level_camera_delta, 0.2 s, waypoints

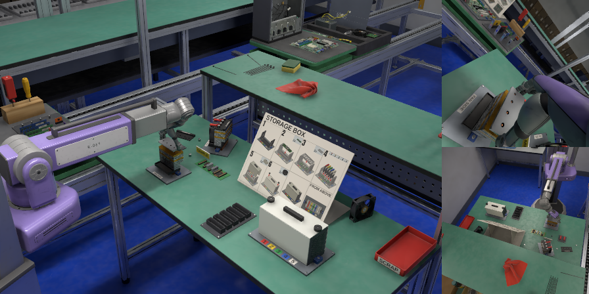R -206 1031 1739, 9 99 8, -66 0 75, 93, tips 15 -9 122, 21 101 120, 4 103 123, -14 117 114, -32 109 93. Base. Camera 1165, 0 52 86, 100 0 0

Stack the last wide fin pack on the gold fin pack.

R500507500500500500488t500510502i500494501m500498500l500500500
